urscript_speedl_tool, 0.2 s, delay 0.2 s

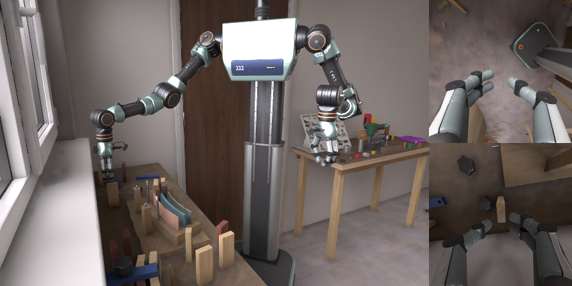R -427 391 1004, -1 100 0, 34 1 -94, 29, tips 0 -24 146, 12 23 147, -12 22 147. L 389 303 920, 0 100 0, -33 -1 94, 23, tips 0 21 145, 12 -19 146, -12 -19 146. Base. Camera 1320, 0 25 97, 100 1 0

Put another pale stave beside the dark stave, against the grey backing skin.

speedl(in_tool([-0.003, -0.002, 0.036, 0.00, 0.00, 0.00]), a=5) # right
rq_move(211) # right
set_thumb([0.000, 0.007, -0.003]) # right
set_index([0.000, -0.006, 0.000]) # right
set_middle([0.000, -0.006, 0.000]) # right
speedl(in_tool([0.000, 0.000, 0.000, 0.00, 0.00, 0.00]), a=5) # left
rq_move(206) # left
set_thumb([0.000, 0.000, 0.000]) # left
set_index([0.000, 0.000, 0.000]) # left
set_middle([0.000, 0.000, 0.000]) # left
set_base([0.000, 0.000, 0.00])
